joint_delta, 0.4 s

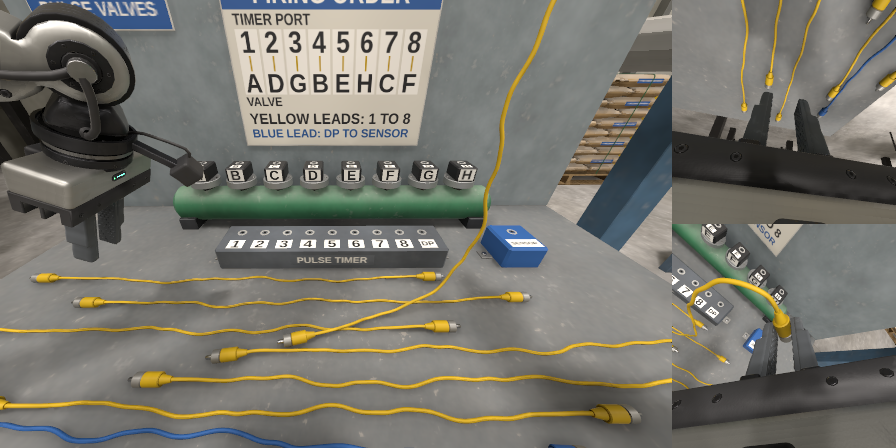R joints 143 55 -79 95 -85 101 -18, 412 -274 423, 78 5 -63, 56 -51 65, 16. L joints 141 49 -121 114 -72 108 -36, 368 296 149, 0 42 -91, -100 -1 0, 26. Torso joints 282. Base. Head 0 32. Camera 129 0 326, 84 0 -54, 0 -100 0

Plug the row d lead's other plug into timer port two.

R412584479470565544429484 B500500500
